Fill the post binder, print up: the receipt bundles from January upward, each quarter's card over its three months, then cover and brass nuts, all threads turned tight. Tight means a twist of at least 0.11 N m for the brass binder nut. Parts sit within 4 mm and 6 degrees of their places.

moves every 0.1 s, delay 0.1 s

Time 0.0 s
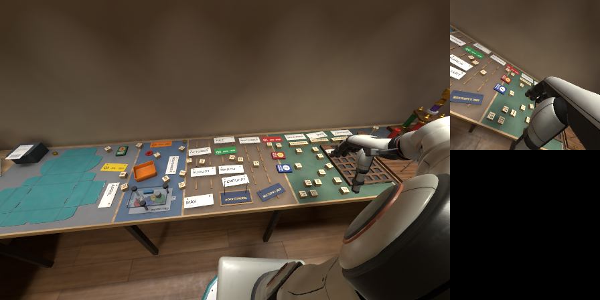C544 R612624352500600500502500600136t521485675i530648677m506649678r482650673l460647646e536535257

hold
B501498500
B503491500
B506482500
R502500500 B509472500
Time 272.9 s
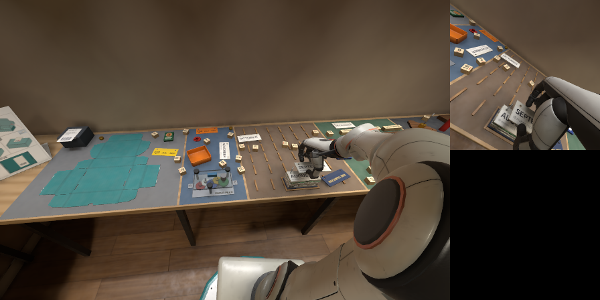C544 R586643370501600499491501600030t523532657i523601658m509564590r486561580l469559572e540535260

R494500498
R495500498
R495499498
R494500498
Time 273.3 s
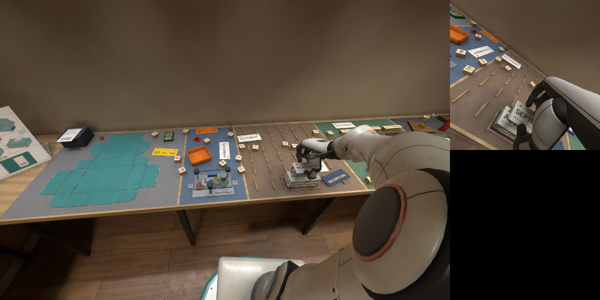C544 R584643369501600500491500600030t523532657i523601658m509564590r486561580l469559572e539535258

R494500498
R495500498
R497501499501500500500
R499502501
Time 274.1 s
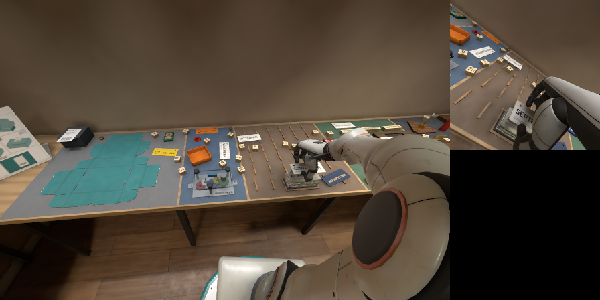C544 R582645370501600501491499600030t523531657i523601658m509564590r486561580l469559572e539535258

R500504499
R500503499
R500502499
hold
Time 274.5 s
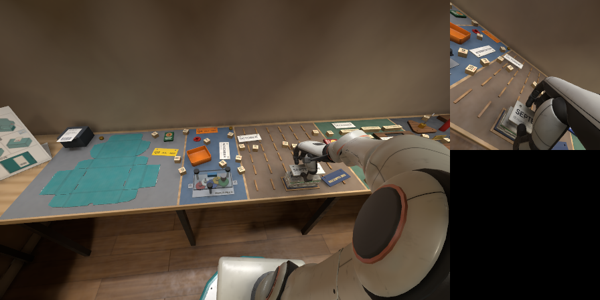C544 R582647369501600501491499600030t523531657i523601658m509564590r486561580l469559572e539535259

hold
R500499500
R500501500
R500503500
R500505500i501494499m500500499r499500499
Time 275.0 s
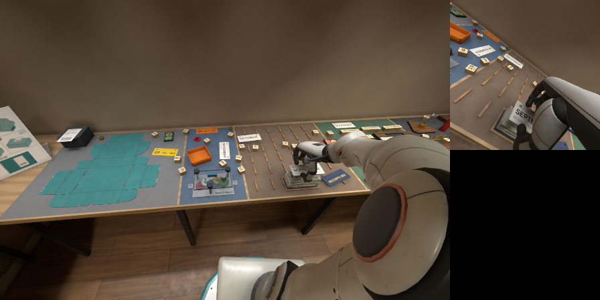C544 R582647369501600501491499600030t523531657i523601658m509564590r486561580l469559572e539535259

R500505500
R500504499
R500499499
hold
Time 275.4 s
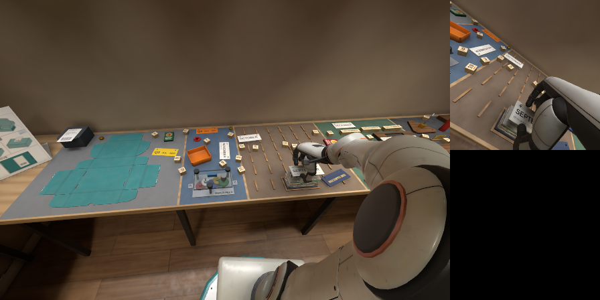C544 R582648369501600501491499600030t523532657i523602659m509564589r485561579l469559572e540535259

hold
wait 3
R499499500
R499499499499500500500
R499500499
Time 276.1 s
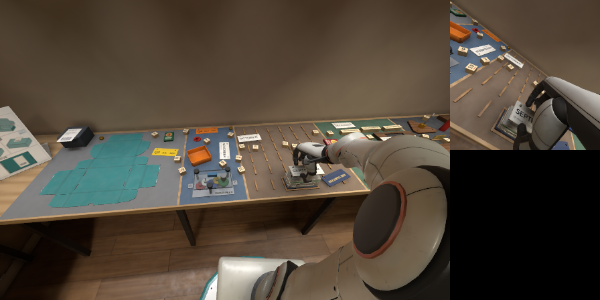C544 R581648369501600501491499600030t523532657i523602659m509564589r485561579l469559572e540535259

hold
R499501500
R500503499
R500503499i501493497
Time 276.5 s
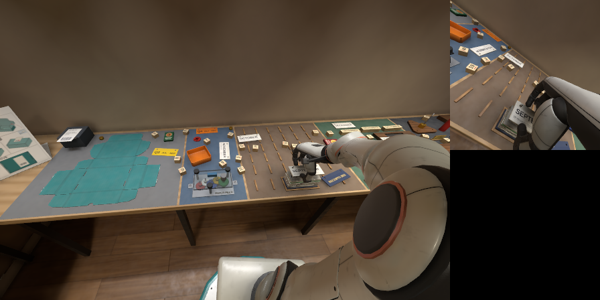C544 R581648369501600500491500600030t523532657i523602659m509564589r485561579l469559572e540535260

hold
hold
R500504500
R500508500
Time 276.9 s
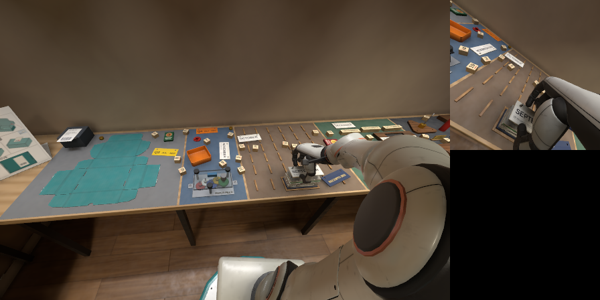C544 R581649369501600500491500600030t523532657i523602658m509564589r485561579l469559572e540535260

R500510499500500499500
R501509499
R500507499
R500505500
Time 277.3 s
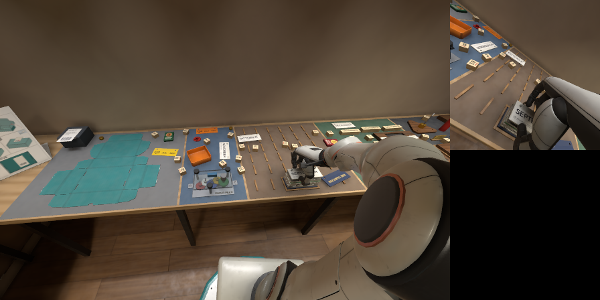C544 R581654369501600500491500600030t523532657i523602658m509564589r485561579l469559572e541535262

R500503500
R500503500
hold
hold
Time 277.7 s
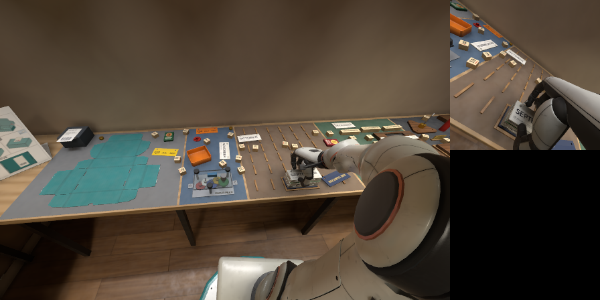C544 R581655369501600500491500600030t523532657i523602658m509564589r485561579l469559572e542535263

hold
Rt500504499i500496499
R500498499t500499500i500499500
R500497499t500499501i500501502
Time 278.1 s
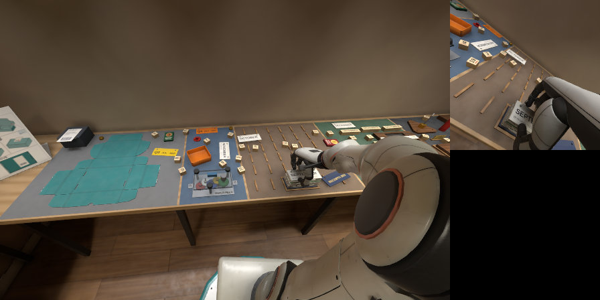C544 R581655369502600500491500600030t523532657i523602658m509564589r485561579l469559572e542535262

R500497500t497498504i500502504
R500496500t497499503i499503504m500499502r500499501l500499501
R500493500t497499502i499502503m500499507r500498506l501498505
R500485499t499499502m500497511r500498505l501498504
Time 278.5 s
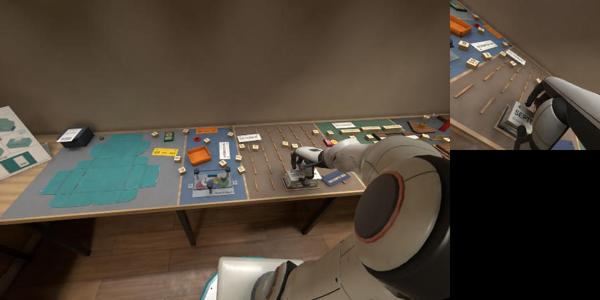C544 R581653369502600500491500600033t520530660i522604663m509563592r486560581l468558574e541535262

R499476500500500501500m500498511r500498509l501498507
R495465501t501498501m500500508r500500506
R489461503t502499500m500501505r500500505l500500504
R472472508r500500503l501500502
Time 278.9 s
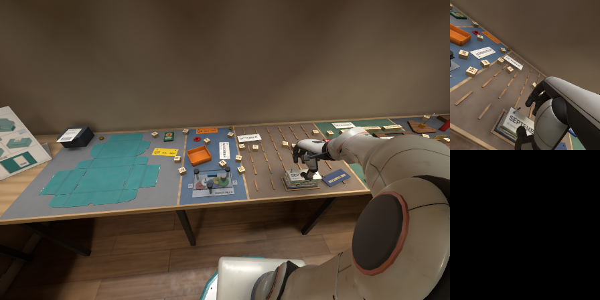C544 R579640370501600500491500600034t521528662i522605663m509562604r486559590l469556581e537536255

R457488513500501501500r500500503l501500502
R449498515500502501500m500500501r500499502l501500502
R449500515r500499502l501500502
R448500516500501501500
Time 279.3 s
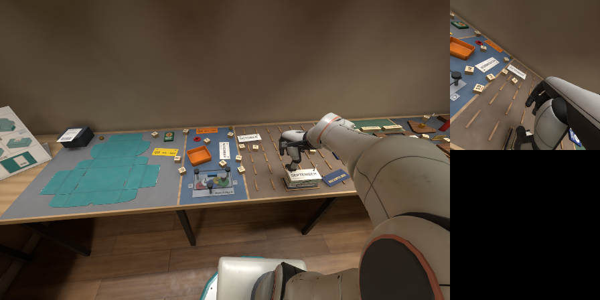C544 R558637376501600500494500600034t521528662i522605663m509562605r486558593l470556583e537536250

R449500515500502501500l501499501
R449500515l500499501
R447500515501501501500
R447500515501501501500
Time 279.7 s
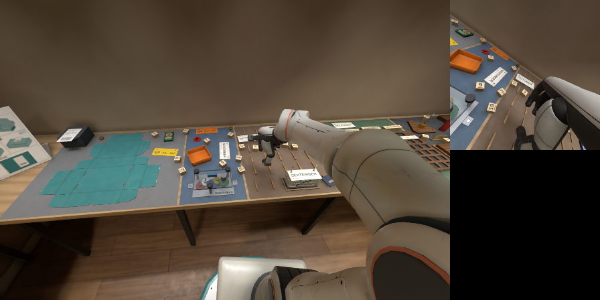C544 R536637383501600499496501600034t521528662i522605663m509562605r486557594l470555585e540536253

R448499515501502501500
R449500515
R448500516501501501500
R448500515501501502500
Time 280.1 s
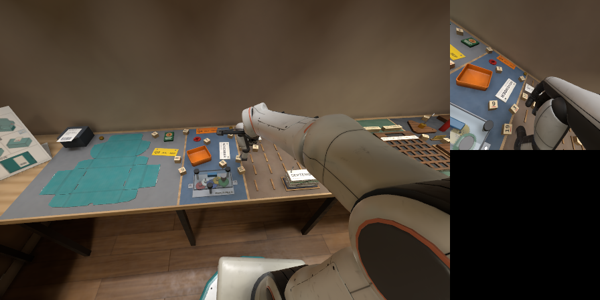C544 R512637390502600500499500600034t521528662i522605663m509562605r486557594l469555585e540535262

R449499515500502502500
R450499515500502501500
R449500515
R449500515501501501500
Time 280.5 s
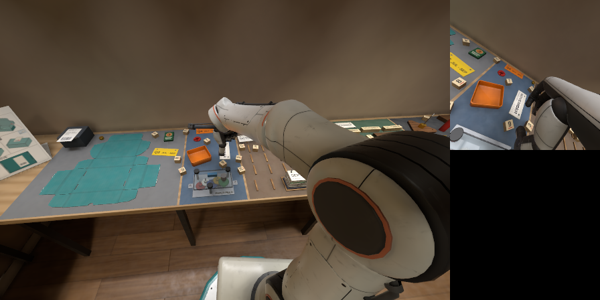C544 R489637396501600499501501600034t521528662i522605663m509562605r486557594l469555585e534537274

R449499515501502501500
R449499515
R450499515500501501500
R450499515500502501500
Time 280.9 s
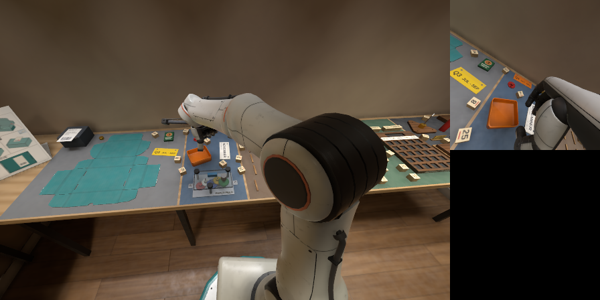C544 R466637403501600499504501600034t521528662i522605663m509562605r486557594l469555585e523541287

R451499514
R449499515501501501500
R449499515501501501500
R450500515501501501500
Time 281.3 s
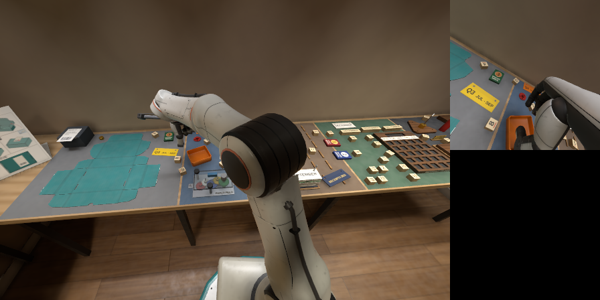C544 R443637410501600499506501600034t521528662i522605663m509562605r486557594l469555585e510550298

R453503514501501501500
R463516511501501501500
R475528507501501501500
R487529503
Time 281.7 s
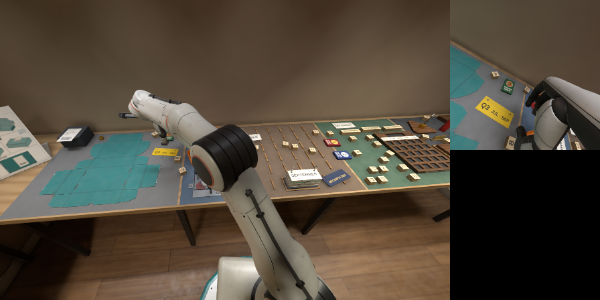C544 R427644415501600499508501600034t521528662i522605663m509562605r486557594l469555585e498562306

R497521501
R502511499
hold
hold
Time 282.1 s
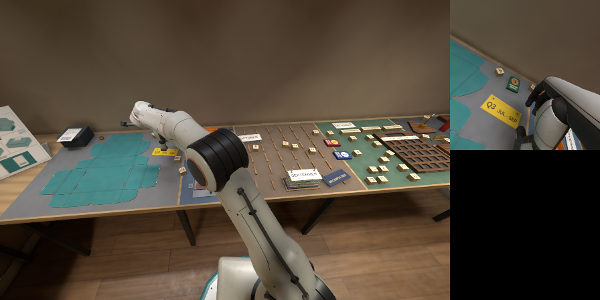C544 R425650415501600500508500600034t521528662i522605663m509562605r486557594l469555585e497563307

hold
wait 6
R502498498
hold
hold
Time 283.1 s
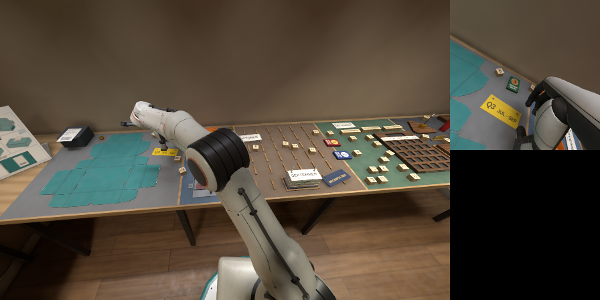C544 R426650415500600500508500600034t521528662i522605663m509562605r486557594l469555585e497563307

hold
R494504503
R486510506
R479517509
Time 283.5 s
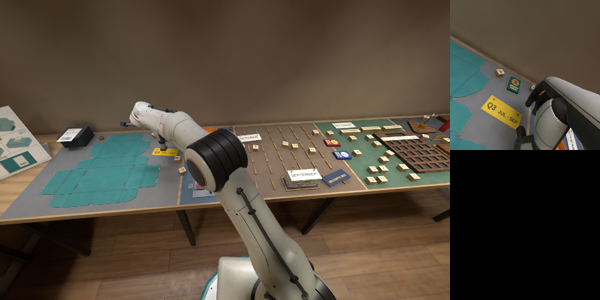C544 R422654417501600499508501600034t521528662i522605663m509562605r486557594l469555585e494566309

R475521511
R479525509
R486526506501499501500
R494522503
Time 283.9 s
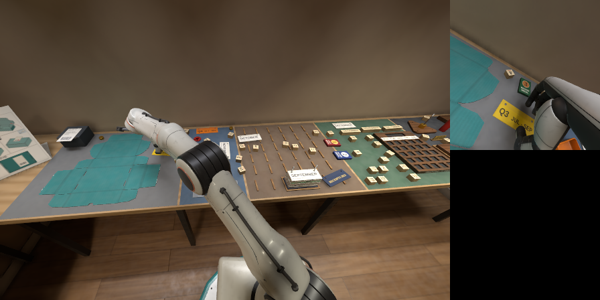C544 R414664420501600499508501600034t521528662i522605663m509562605r486557594l469555585e487579314

R498517501
R500507500
R501501499
hold
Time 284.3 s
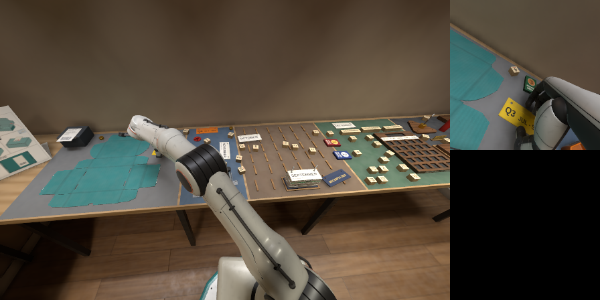C544 R413669421500600500507500600034t521528662i522605663m509562605r486557594l469555585e486581315

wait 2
R501500499
R501502499500501500500
R501502499
R501502499t501501497i500499497
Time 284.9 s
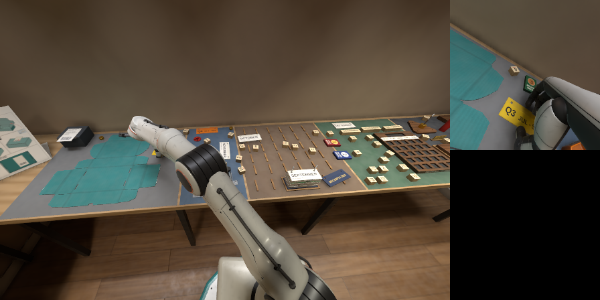C544 R413670421500600500508500600034t521528662i522605663m509562605r486557594l469555585e486581315

R501502499t501503499i500498499m500500499l501500499
R501503499t501502497i501499497m500499500l501500500
R501502499t500501501i500499500
R501503499t500504500i500496499m500500498r500500498l500501498
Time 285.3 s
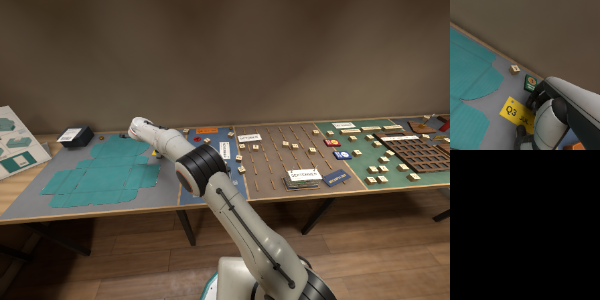C544 R413671421500600500508500600031t522531659i523603661m509562605r486557594l470555584e486581315

Rt501507499i501493498m500499495r500500496l501500496
Rt500508498i501493498r500500496l501501496
Rt501506498m500500495r500500496l501501496
Ri501495498m500500495r500500496l501501496
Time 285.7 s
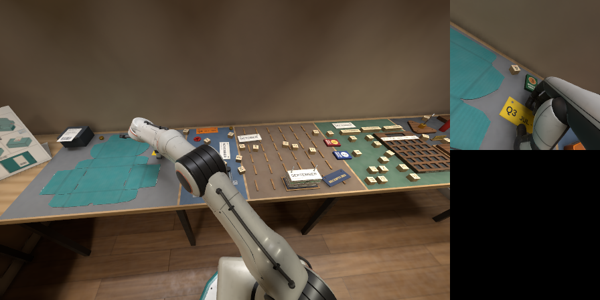C544 R413671421500600500508500600027t522532659i523600660m509561601r486557590l470556580e486582315

Rt501507498r500501496
Ri501495498m500500496r500501496l500501497
Rt501508497m500500496r500501496l500501497
hold
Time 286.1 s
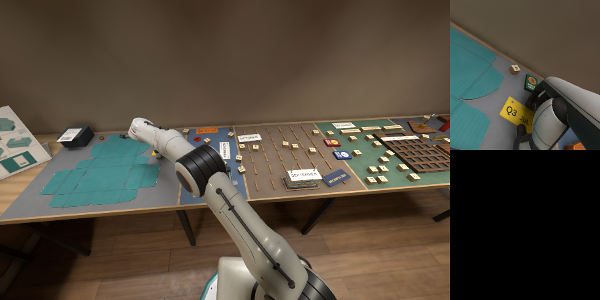C544 R413671421500600500508500600028t523531659i523600659m509561595r486558585l470557576e486582315

R501500499i501494497m500501496r500501496l500501497
R501499499
R501498499
R501497499t500507498i501494498m500502498r499502499l500501499
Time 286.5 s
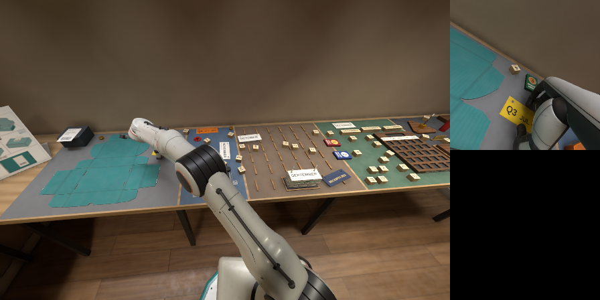C544 R413671421500600500508500600029t523531658i523601659m509562590r486559581l469559573e486582315

hold
R501497499
R501497499
R501496499
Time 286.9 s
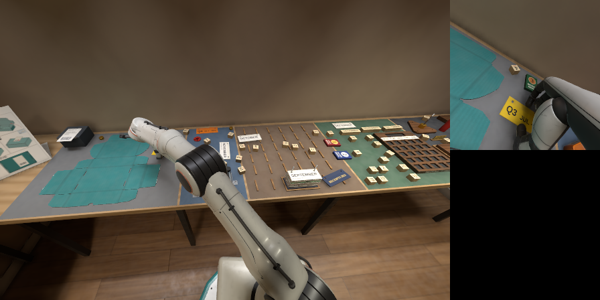C544 R413671421500600500508500600030t523532658i523601659m509564589r486560580l469560572e486581315

R501494499
R501492499
R501486499
R501478499
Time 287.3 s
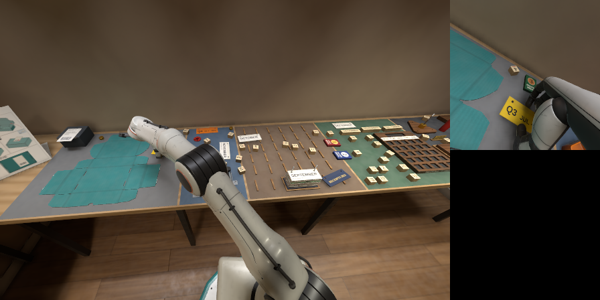C544 R413669421500600500508500600030t523532658i523601659m509564589r486560580l469560572e487580315

R501467500
R501457499
R501448499
R503446498
